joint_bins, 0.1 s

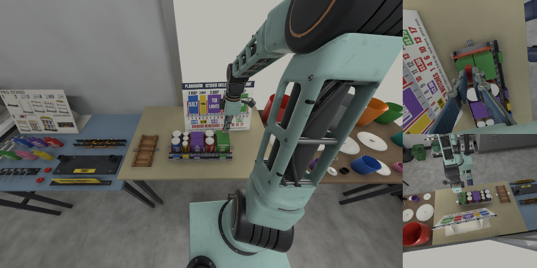R joints 16 17 14 116 -6 47 95, 442 -29 964, 0 0 -100, -100 7 0, 12. Torso joints 347. Base. Camera -6 129 1477, 62 -4 -78, -7 -100 0

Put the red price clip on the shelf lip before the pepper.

128 128 128 128 128 128 128 15 128 120 125 128
